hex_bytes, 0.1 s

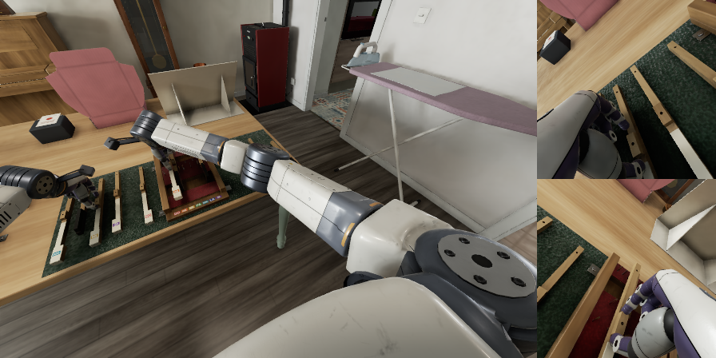R -369 455 517, -1 100 1, -47 -1 88, 17, tips 15 24 124, 15 66 126, 7 45 63, -10 43 56, -21 42 54. L -586 504 388, 0 100 1, 48 1 -88, 28, tips 15 -17 124, 15 -76 125, 7 -44 74, -10 -40 66, -21 -39 60. Base. Camera 1300, 0 72 69, 100 0 0

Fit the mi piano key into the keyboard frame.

800804837800800800FCC8008008008008008008008008008008008008008008008027FD81E8237F5801B4F800800800800800800800800800800800800800800800800800800
